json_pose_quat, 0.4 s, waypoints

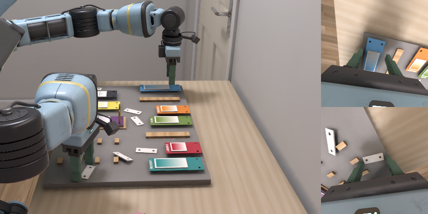R 399 -186 831, -1 -1 -100, -34 -94 2, 65. L 680 298 868, 0 -1 -100, -4 -100 1, 65. Base. Camera 473 -1041 1410, 12 89 -44, 99 -12 3
{"right": {"position": [0.399, -0.186, 0.831], "rotation": [0.007, 0.985, -0.172, -0.005], "gripper": 0.065}, "left": {"position": [0.680, 0.298, 0.868], "rotation": [0.003, 1.000, -0.020, 0.001], "gripper": 0.065}, "base": [0.000, 0.000, 0.000]}

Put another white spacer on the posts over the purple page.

{"right": {"position": [0.399, -0.186, 0.830], "rotation": [0.006, 0.985, -0.171, -0.005], "gripper": 0.048}}
